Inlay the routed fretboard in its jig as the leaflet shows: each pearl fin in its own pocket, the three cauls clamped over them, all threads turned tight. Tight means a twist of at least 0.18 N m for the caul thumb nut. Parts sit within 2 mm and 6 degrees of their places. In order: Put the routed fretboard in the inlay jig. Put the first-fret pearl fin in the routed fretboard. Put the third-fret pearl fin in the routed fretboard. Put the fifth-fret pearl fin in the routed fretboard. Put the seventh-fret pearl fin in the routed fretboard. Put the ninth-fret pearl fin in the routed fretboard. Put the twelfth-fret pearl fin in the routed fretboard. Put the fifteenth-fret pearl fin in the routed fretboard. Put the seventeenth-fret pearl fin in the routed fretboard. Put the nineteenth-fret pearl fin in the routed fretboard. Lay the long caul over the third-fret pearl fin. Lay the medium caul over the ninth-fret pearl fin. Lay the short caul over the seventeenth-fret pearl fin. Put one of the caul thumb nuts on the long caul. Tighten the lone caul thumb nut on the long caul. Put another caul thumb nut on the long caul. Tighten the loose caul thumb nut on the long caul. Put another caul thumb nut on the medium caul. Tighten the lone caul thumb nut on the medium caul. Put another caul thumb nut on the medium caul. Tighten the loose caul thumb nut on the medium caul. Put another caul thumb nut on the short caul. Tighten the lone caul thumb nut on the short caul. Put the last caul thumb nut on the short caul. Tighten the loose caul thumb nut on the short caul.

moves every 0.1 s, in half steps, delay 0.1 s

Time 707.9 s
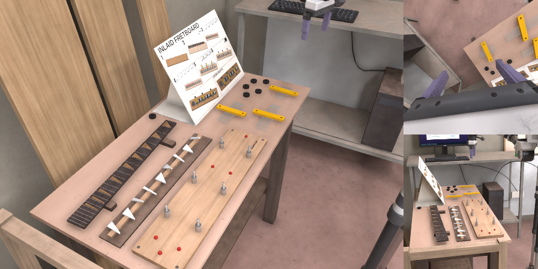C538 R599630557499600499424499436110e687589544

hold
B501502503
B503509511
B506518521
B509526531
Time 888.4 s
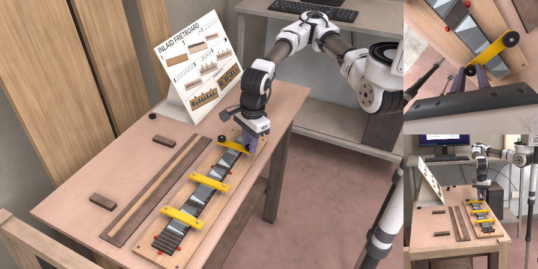C538 R531677454500600499458501591024e586611526

R501500498500614500500e497496497
R501500498500614500500
R499500497500614500500
R499500497500614500500
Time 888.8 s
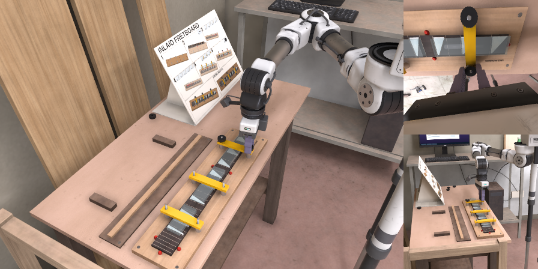C538 R531677454500600499541501591024e586609526

R499500497498616499500
R499500497498616499500
R499500497500616500500e498494499
R499500497500616500500
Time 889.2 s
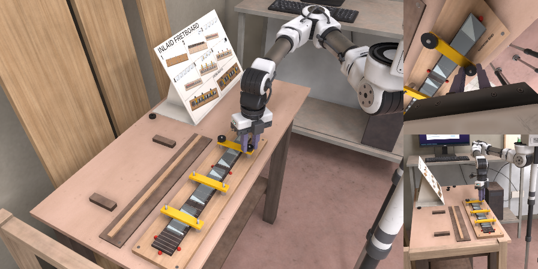C538 R531677454500600499596500529026e586606526

R498500499500590500500
R498500499500546500500
hold
R499500502
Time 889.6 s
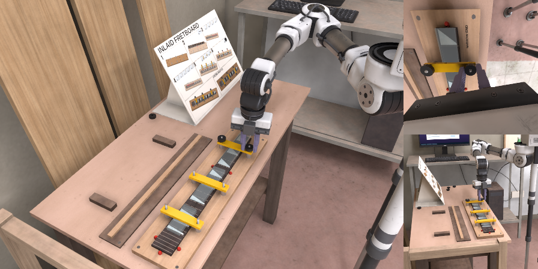C538 R531677454500600499595500468025e585605525

hold
R499500502500502500514
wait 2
R499500502500500500500
hold
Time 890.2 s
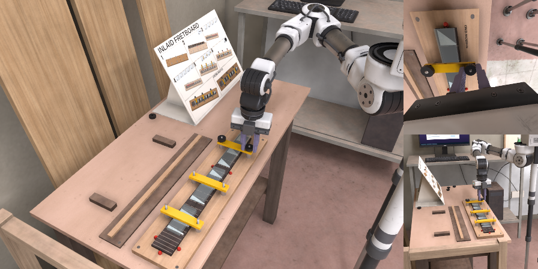C538 R531677454500600499594500467025e586605525

hold
hold
hold
R501484507500498500500
R502466520500496500500
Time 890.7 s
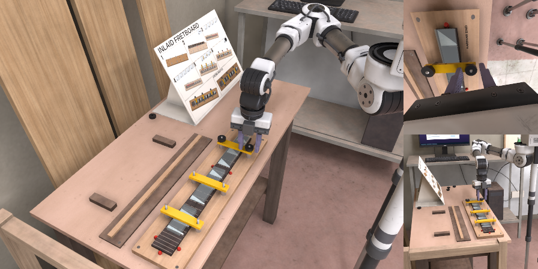C538 R531677454500600499595500467038e586605525

R507464557500490500500
R511472595500486500500
R513484620500484500500e606510516
R513494626500484500500e599520511
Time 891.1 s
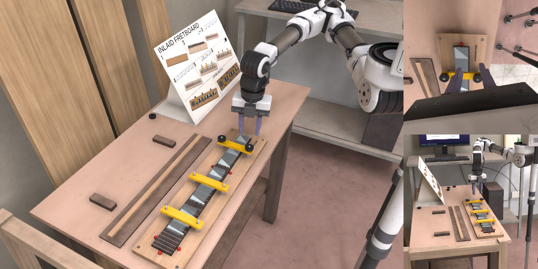C538 R532670469500600499597500475038e598602528

R514500629500484500500
R514500629500484500500
R514500629503482499500
R514500629503482499500
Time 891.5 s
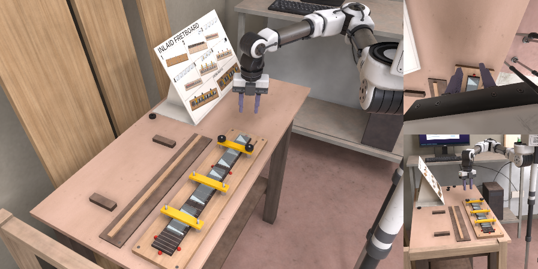C538 R535669497500600498599500487038e618606529

R514500629502484501500
R513500631502484501500
R513500631502484501500
R512500628500484500500e506516500
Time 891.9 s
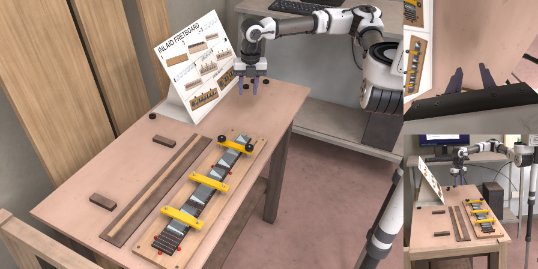C538 R537669526500600499600500499038e628608528

R512506628500482500500
R511514626502482501500
R511534615503484499500
R508552596503484499500
